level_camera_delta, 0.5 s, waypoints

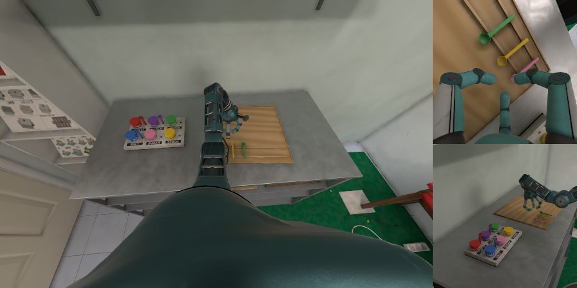R 65 613 453, 5 94 -34, -91 -10 -40, 36, tips 0 -26 137, 23 13 137, -23 13 137. Base. Camera 689, 0 84 54, 100 0 0

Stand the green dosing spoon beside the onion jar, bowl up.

R580515472484490509501t500501499i500500500m501500499 B500500500
